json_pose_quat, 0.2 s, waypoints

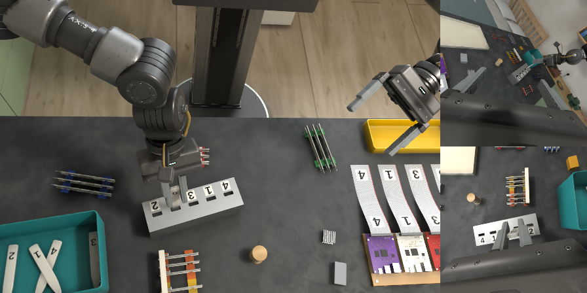R 600 -156 161, 46 14 -88, 29 -96 0, 19. L 496 221 279, 57 -70 -42, -56 -71 42, 110. Camera 846 -148 899, -44 10 -89, 3 99 10
{"right": {"position": [0.600, -0.156, 0.161], "rotation": [0.036, -0.959, -0.144, -0.244], "gripper": 0.019}, "left": {"position": [0.496, 0.221, 0.279], "rotation": [0.340, 0.826, -0.167, 0.416], "gripper": 0.110}}

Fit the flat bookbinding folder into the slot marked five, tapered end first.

{"right": {"position": [0.600, -0.156, 0.140], "rotation": [0.036, -0.958, -0.143, -0.244], "gripper": 0.000}}
